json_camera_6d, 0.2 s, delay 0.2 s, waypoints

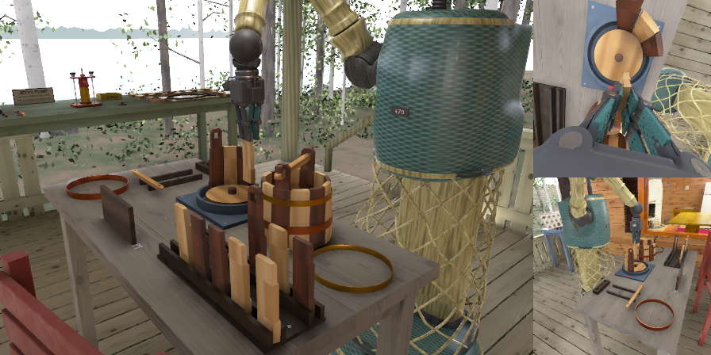R -49 -123 1186, 2 94 33, 82 -21 54, 11. Base. Camera 1271, 1 -95 -32
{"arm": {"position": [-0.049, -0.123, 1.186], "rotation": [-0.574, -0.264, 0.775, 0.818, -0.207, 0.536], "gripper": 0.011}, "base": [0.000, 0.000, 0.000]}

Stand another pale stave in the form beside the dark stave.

{"arm": {"position": [-0.023, -0.122, 1.255], "rotation": [-0.565, -0.267, 0.781, 0.825, -0.205, 0.527], "gripper": 0.000}, "base": [0.000, 0.000, 0.000]}
